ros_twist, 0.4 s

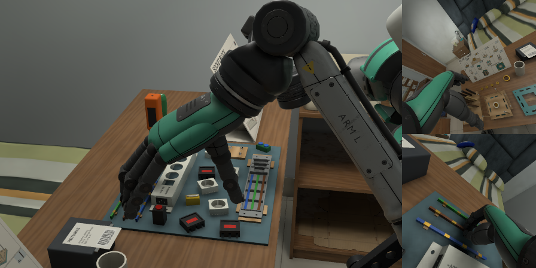R 666 -367 24, 6 -1 -100, 97 -22 6, 0, tips 15 40 125, 24 55 125, 6 55 126, -10 40 59, -21 39 54. L 496 299 462, 0 -1 -100, -100 0 0, 96, tips 15 12 123, 21 -106 124, 4 -106 125, -13 -107 122, -28 -104 102. Base. Camera 473 758 775, 1 -89 -45, -100 1 -3

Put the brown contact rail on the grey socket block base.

right_twist: {linear: {x: -0.012, y: 0.000, z: 0.057}, angular: {x: 0.00, y: 0.00, z: 0.00}}
right_gripper: {position: 0.000}
right_thumb: {thumb_x: 0.000, thumb_y: 0.000, thumb_z: 0.000}
right_index: {index_x: 0.000, index_y: 0.000, index_z: 0.000}
right_middle: {middle_x: 0.000, middle_y: 0.000, middle_z: 0.000}
right_ring: {ring_x: -0.002, ring_y: 0.004, ring_z: -0.005}
right_little: {little_x: -0.001, little_y: 0.003, little_z: -0.003}
left_twist: {linear: {x: 0.000, y: 0.000, z: 0.000}, angular: {x: 0.00, y: 0.00, z: 0.00}}
left_gripper: {position: 0.096}
left_thumb: {thumb_x: 0.000, thumb_y: 0.000, thumb_z: 0.000}
left_index: {index_x: 0.000, index_y: 0.000, index_z: 0.000}
left_middle: {middle_x: 0.000, middle_y: 0.000, middle_z: 0.000}
left_ring: {ring_x: 0.000, ring_y: 0.000, ring_z: 0.000}
left_little: {little_x: 0.000, little_y: 0.000, little_z: 0.000}
cmd_vel: {linear: {x: 0.000, y: 0.000}, angular: {z: 0.000}}
